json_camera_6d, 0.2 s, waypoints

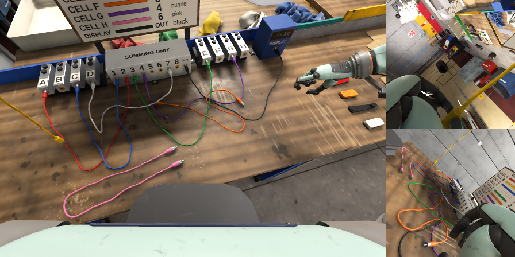R 321 -110 487, -29 40 87, -94 -26 -20, 14, tips 14 21 91, 14 58 92, 5 36 62. L -346 -322 -127, -19 -81 55, -98 17 -9, 2, tips 16 -28 90, 16 -48 91, 6 -37 53. Base. Head 0 57. Camera 527, 0 -46 -89
{"right": {"position": [0.321, -0.110, 0.487], "rotation": [-0.150, 0.879, -0.452, -0.945, -0.262, -0.197], "gripper": 0.014, "thumb": [0.014, 0.021, 0.091], "index": [0.014, 0.058, 0.092], "middle": [0.005, 0.036, 0.062]}, "left": {"position": [-0.346, -0.322, -0.127], "rotation": [0.025, 0.558, 0.830, -0.981, 0.174, -0.087], "gripper": 0.002, "thumb": [0.016, -0.028, 0.090], "index": [0.016, -0.048, 0.091], "middle": [0.006, -0.037, 0.053]}, "base": [0.000, 0.000, 0.000], "head": [0.002, 1.000]}

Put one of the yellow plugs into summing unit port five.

{"right": {"position": [0.320, -0.111, 0.487], "rotation": [-0.150, 0.879, -0.452, -0.945, -0.262, -0.197], "gripper": 0.014, "thumb": [0.014, 0.021, 0.091], "index": [0.014, 0.058, 0.092], "middle": [0.005, 0.037, 0.061]}, "left": {"position": [-0.347, -0.322, -0.126], "rotation": [0.026, 0.558, 0.829, -0.981, 0.175, -0.087], "gripper": 0.000, "thumb": [0.016, -0.046, 0.080], "index": [0.020, -0.029, 0.076], "middle": [0.006, -0.037, 0.053]}, "base": [0.000, 0.000, 0.001], "head": [0.002, 0.999]}
